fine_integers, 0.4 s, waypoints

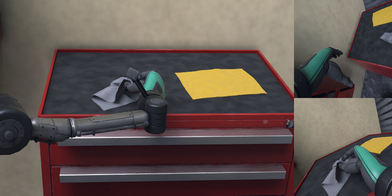R 643 -258 1009, 13 93 -35, 94 0 34, 0, tips 15 41 124, 16 57 125, 6 44 66, -10 42 59, -21 40 53. L 560 87 1224, 0 0 -100, -100 0 0, 96, tips 15 12 123, 21 -106 124, 4 -106 125, -13 -107 122, -28 -104 102. Camera -220 -1036 1541, 69 57 -44, 65 -76 3
64315,-25797,100881,-13627,-17221,-13108,0,1508,4094,12384,1596,5744,12499,641,4403,6579,-977,4162,5865,-2149,4046,5335,55960,8689,122394,22207,-22216,-11,9600,1502,1196,12309,2112,-10564,12424,397,-10618,12530,-1257,-10692,12154,-2815,-10437,10222

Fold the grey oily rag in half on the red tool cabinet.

64311,-25526,101066,-13905,-17384,-12792,0,1519,4387,12292,1644,5348,12398,637,4415,6683,-983,4142,5921,-2160,4015,5455,55943,8710,122402,22202,-22222,-12,9600,1502,1196,12309,2112,-10564,12424,397,-10618,12530,-1256,-10691,12154,-2815,-10437,10222
